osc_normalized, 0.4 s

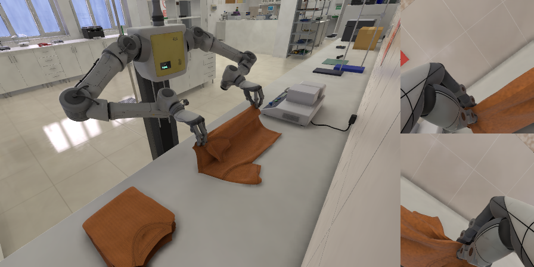R 626 -247 127, 45 1 -89, 89 3 45, 1, tips 16 38 135, 25 54 136, 8 56 138, -11 51 132. L 613 172 127, 45 2 -89, -89 -3 -45, 0, tips 17 -42 135, 27 -55 136, 5 -55 136, -11 -52 132. Base. Camera 1075 -676 571, -61 57 -55, 70 71 -4

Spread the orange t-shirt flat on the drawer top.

[-0.275, 0.007, -0.265, 0.008, -0.014, 0.013, 1.00, 0.000, 0.000, 0.000, 0.000, 0.000, 0.000, 0.000, 0.000, 0.000, 0.000, 0.000, 0.000, -0.275, 0.008, -0.265, -0.005, -0.024, 0.000, 1.00, 0.000, 0.000, 0.000, 0.000, 0.000, 0.000, 0.000, 0.000, 0.000, 0.000, 0.000, 0.000, 0.000, 0.000, 0.000]
